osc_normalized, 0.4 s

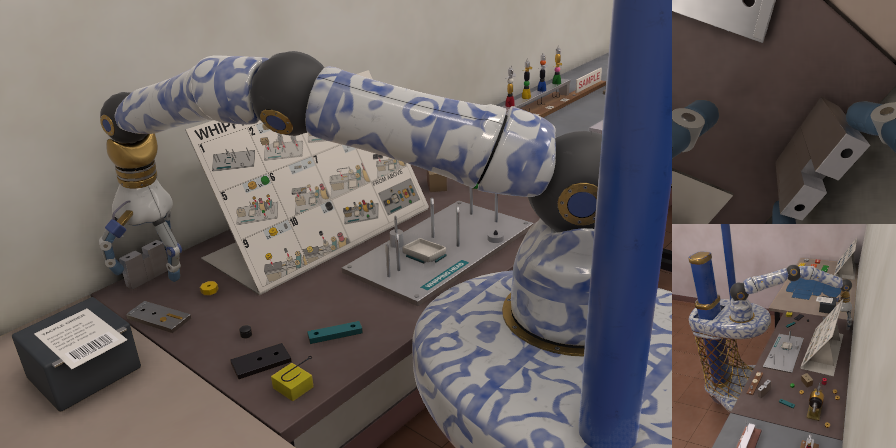R 694 204 44, 12 0 -99, 99 8 12, 93, tips 0 -56 147, 47 27 147, -46 27 147. Base. Camera -268 647 581, 67 -59 -45, -69 -71 -9

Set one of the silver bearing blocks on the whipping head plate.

[0.000, 0.000, 0.000, 0.000, 0.000, 0.000, -0.20, 0.000, 0.028, 0.000, -0.012, -0.009, 0.000, -0.003, 0.001, 0.000, 0.000, 0.000, 0.000]
